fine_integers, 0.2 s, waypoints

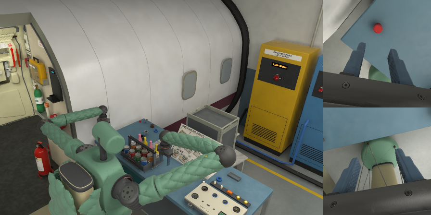R 500 -63 241, 0 0 -100, 0 -100 0, 60. L 540 758 101, 0 0 -100, 54 -84 0, 39. Base. Camera -604 -1103 1447, 63 62 -46, 71 -70 3
49995,-6326,24084,31402,62,26,5997,53997,75822,10108,30101,8870,-47,3907,0,0,0

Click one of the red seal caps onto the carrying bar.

49993,-6337,24056,31406,60,23,5997,53962,76094,8217,30329,8261,13,3908,3,-3,-1
